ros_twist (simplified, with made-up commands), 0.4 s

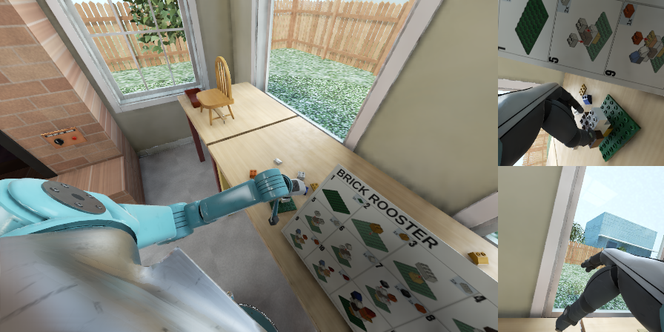R 571 -393 313, 70 1 -71, 51 -70 50, 96, tips 15 -12 123, 21 106 124, 4 106 125. L 516 145 85, 30 38 -87, -77 64 1, 25, tips 15 -19 124, 15 -75 125, 6 -43 71. Base. Head 36 46. Camera 156 47 584, 56 41 -72, 59 -81 0

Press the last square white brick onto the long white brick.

right_twist: {linear: {x: 0.000, y: 0.000, z: 0.000}, angular: {x: 0.00, y: 0.00, z: 0.00}}
right_gripper: {position: 0.096}
right_thumb: {thumb_x: 0.000, thumb_y: 0.000, thumb_z: 0.000}
right_index: {index_x: 0.000, index_y: 0.000, index_z: 0.000}
right_middle: {middle_x: 0.000, middle_y: 0.000, middle_z: 0.000}
left_twist: {linear: {x: 0.018, y: -0.002, z: 0.015}, angular: {x: -0.07, y: 0.06, z: 0.07}}
left_gripper: {position: 0.029}
left_thumb: {thumb_x: 0.000, thumb_y: 0.007, thumb_z: 0.000}
left_index: {index_x: 0.000, index_y: -0.004, index_z: 0.000}
left_middle: {middle_x: 0.000, middle_y: 0.001, middle_z: 0.005}
cmd_vel: {linear: {x: 0.000, y: 0.000}, angular: {z: 0.000}}
head: {pan: 0.00, tilt: 0.00}
